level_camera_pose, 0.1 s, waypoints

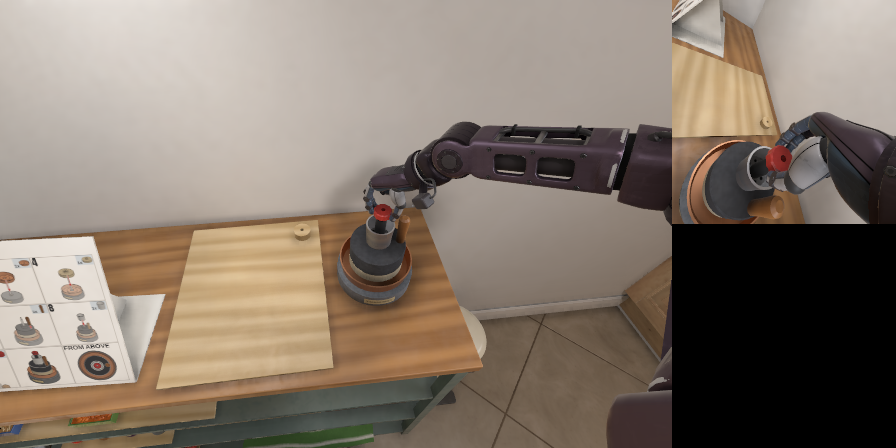R 89 441 425, 0 100 0, -79 0 61, 29, tips 12 17 104, 20 59 106, 5 60 105, -8 36 47, -18 35 42. Base. Camera 664, 0 75 66, 100 0 0
R522610356500600500421500561029t500500500i500500500m500500500r500500500l500500500 B500500500

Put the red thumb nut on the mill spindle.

R522610356500600500452500588015t501513498i499491498m500494498r500499501l501500501
